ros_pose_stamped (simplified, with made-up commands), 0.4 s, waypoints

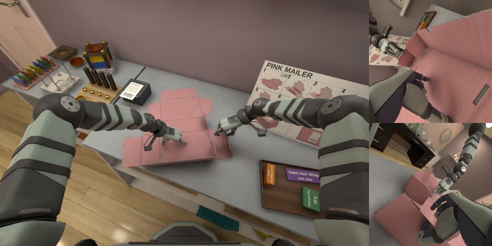R 517 -166 64, -3 15 -99, -10 98 15, 21, tips 13 15 90, 14 61 92, 6 36 63, -9 34 55. L 511 47 10, 12 2 -99, -3 100 1, 61, tips 13 11 102, 13 -90 103, 5 -36 62, -8 -34 55. Base. Head 0 54. Camera 124 0 709, 58 0 -81, 0 -100 0
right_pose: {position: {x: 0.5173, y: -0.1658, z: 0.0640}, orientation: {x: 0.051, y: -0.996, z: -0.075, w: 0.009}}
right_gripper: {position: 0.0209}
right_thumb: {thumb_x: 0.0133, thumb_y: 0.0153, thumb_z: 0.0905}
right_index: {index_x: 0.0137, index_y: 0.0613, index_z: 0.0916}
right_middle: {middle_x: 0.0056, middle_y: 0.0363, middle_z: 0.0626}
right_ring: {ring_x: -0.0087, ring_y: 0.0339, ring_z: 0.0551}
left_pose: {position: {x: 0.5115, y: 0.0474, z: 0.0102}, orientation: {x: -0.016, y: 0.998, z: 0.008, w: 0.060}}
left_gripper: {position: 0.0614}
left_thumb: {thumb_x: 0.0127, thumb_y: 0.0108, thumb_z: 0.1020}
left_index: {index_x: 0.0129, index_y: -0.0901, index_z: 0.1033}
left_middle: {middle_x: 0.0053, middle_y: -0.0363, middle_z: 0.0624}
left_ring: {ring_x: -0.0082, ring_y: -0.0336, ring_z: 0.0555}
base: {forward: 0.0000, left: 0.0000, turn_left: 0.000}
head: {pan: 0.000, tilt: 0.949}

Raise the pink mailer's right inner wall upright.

right_pose: {position: {x: 0.5200, y: -0.1823, z: 0.0599}, orientation: {x: 0.050, y: -0.997, z: -0.061, w: 0.010}}
right_gripper: {position: 0.0206}
right_thumb: {thumb_x: 0.0132, thumb_y: 0.0120, thumb_z: 0.0909}
right_index: {index_x: 0.0144, index_y: 0.0534, index_z: 0.0916}
right_middle: {middle_x: 0.0051, middle_y: 0.0366, middle_z: 0.0631}
right_ring: {ring_x: -0.0087, ring_y: 0.0340, ring_z: 0.0548}
left_pose: {position: {x: 0.5022, y: 0.0492, z: -0.0096}, orientation: {x: -0.002, y: 0.999, z: 0.014, w: 0.049}}
left_gripper: {position: 0.0467}
left_thumb: {thumb_x: 0.0113, thumb_y: 0.0047, thumb_z: 0.1031}
left_index: {index_x: 0.0237, index_y: -0.0889, index_z: 0.1033}
left_middle: {middle_x: 0.0051, middle_y: -0.0363, middle_z: 0.0629}
left_ring: {ring_x: -0.0082, ring_y: -0.0336, ring_z: 0.0554}
base: {forward: 0.0001, left: 0.0002, turn_left: 0.001}
